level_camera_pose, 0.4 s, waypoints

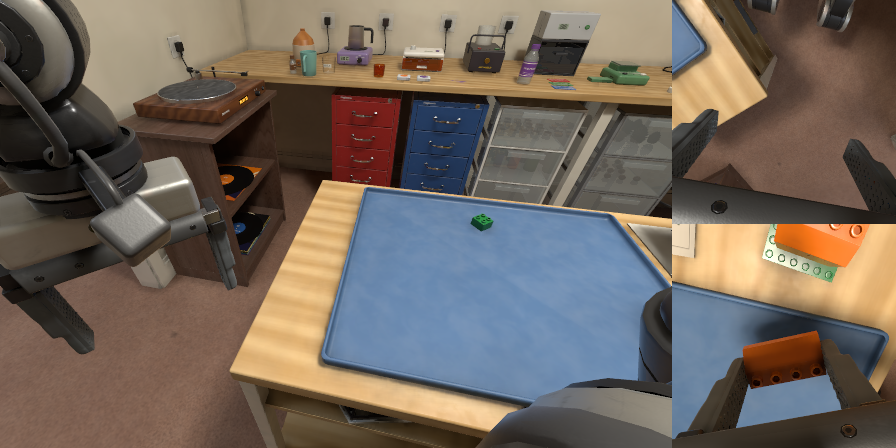R 556 315 253, 0 100 0, 25 0 -97, 62. L -158 227 172, 0 100 0, -84 0 -55, 110. Base. Camera 1225, 0 62 78, 100 0 0
R639579313500600500525500403062 L460557293500600500416500445110 B500500500

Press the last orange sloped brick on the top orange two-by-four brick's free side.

R665575306501600500489500401052
